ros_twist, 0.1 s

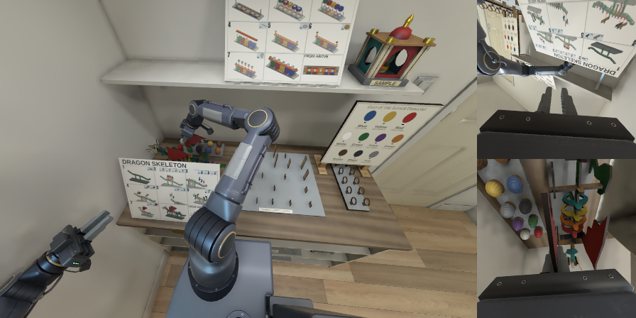R 296 -669 201, 52 -5 -85, 10 100 0, 4. L 398 -231 271, -56 -82 14, 82 -57 -8, 18. Base. Head -86 49. Camera -22 -80 760, 5 -65 -76, -100 -7 0

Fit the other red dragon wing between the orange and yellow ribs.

right_twist: {linear: {x: 0.158, y: 0.037, z: -0.004}, angular: {x: 0.00, y: 0.05, z: -0.04}}
right_gripper: {position: 0.000}
left_twist: {linear: {x: 0.000, y: 0.000, z: 0.000}, angular: {x: 0.00, y: 0.00, z: 0.00}}
left_gripper: {position: 0.018}
cmd_vel: {linear: {x: 0.000, y: 0.000}, angular: {z: 0.00}}
head: {pan: 0.00, tilt: 0.00}
